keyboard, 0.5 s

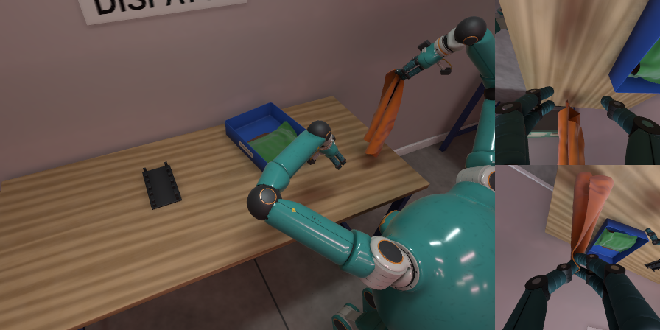R 539 531 957, -33 81 48, -60 21 -77, 0, tips 0 -6 146, 12 3 147, -12 3 147. L 319 795 807, 40 83 39, -61 -7 79, 70, tips 0 44 146, 12 -43 147, -12 -43 147. Base. Camera 977, 1 72 69, 100 -1 0

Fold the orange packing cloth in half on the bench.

R> a6 r1 s3 k4 e11 j6 L> a1 w1
